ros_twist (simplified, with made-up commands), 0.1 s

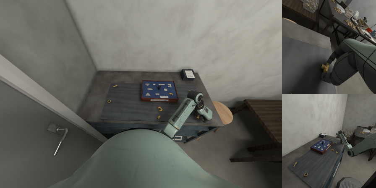R 398 -476 833, -1 -2 -100, -49 -87 3, 20, tips 20 27 148, 21 80 150, 8 52 83, -13 49 74. Base. Camera 104 -2 1544, 60 -2 -80, -3 -100 0

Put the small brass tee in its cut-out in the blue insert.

twist: {linear: {x: 0.000, y: 0.000, z: 0.043}, angular: {x: 0.00, y: 0.00, z: 0.00}}
gripper: {position: 0.005}
thumb: {thumb_x: 0.000, thumb_y: 0.000, thumb_z: 0.000}
index: {index_x: 0.000, index_y: 0.000, index_z: 0.000}
middle: {middle_x: 0.000, middle_y: 0.000, middle_z: 0.000}
ring: {ring_x: 0.000, ring_y: 0.000, ring_z: 0.000}
cmd_vel: {linear: {x: 0.000, y: 0.000}, angular: {z: 0.00}}
